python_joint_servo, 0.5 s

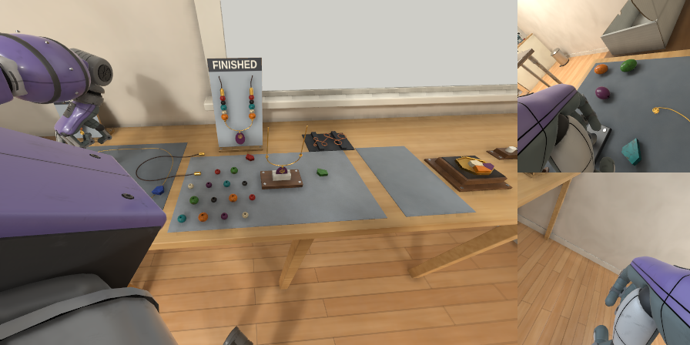R joints 153 78 -114 97 -118 88 -107, 505 -506 166, 0 0 -100, 56 -83 0, 16, tips 17 25 107, 17 69 108, 6 43 74, -10 40 66. L joints 68 103 -58 64 88 -110 147, 160 699 71, 0 -1 -100, 99 11 0, 23, tips 17 -20 106, 17 -74 108, 6 -43 74, -10 -40 66. Torso joints 393. Base. Head 40 46. Camera 161 52 392, 54 45 -71, 64 -77 0
right.servo_j([2.674, 1.358, -1.988, 1.701, -2.053, 1.532, -1.868])
right.gripper.move(0.016)
right.move_thumb(0.017, 0.025, 0.107)
right.move_index(0.017, 0.069, 0.108)
right.move_middle(0.006, 0.043, 0.074)
right.move_ring(-0.010, 0.040, 0.066)
left.servo_j([1.178, 1.789, -1.005, 1.110, 1.541, -1.922, 2.567])
left.gripper.move(0.023)
left.move_thumb(0.017, -0.020, 0.106)
left.move_index(0.017, -0.074, 0.108)
left.move_middle(0.006, -0.043, 0.074)
left.move_ring(-0.010, -0.040, 0.066)
torso.move(0.393)
base.move(0.000, 0.000, 0.000)
head.move(0.697, 0.795)

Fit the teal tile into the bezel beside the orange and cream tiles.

right.servo_j([2.674, 1.357, -1.989, 1.701, -2.054, 1.532, -1.867])
right.gripper.move(0.017)
right.move_thumb(0.016, 0.025, 0.107)
left.servo_j([1.115, 1.716, -1.081, 1.001, 1.613, -1.810, 2.607])
left.gripper.move(0.024)
left.move_thumb(0.016, -0.020, 0.106)
